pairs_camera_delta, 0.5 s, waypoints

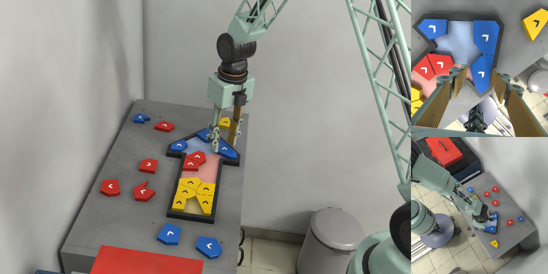R 59 13 1367, -8 80 60, 82 -29 50, 60. Base. Camera 886, 8 -80 -60

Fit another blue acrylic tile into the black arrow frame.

position x=-136 y=-75 z=+45 rotation rx=+2.6 ry=-17.9 rz=-13.1 grip=-1 | base forward=+0 left=+0 turn_left=+0.0
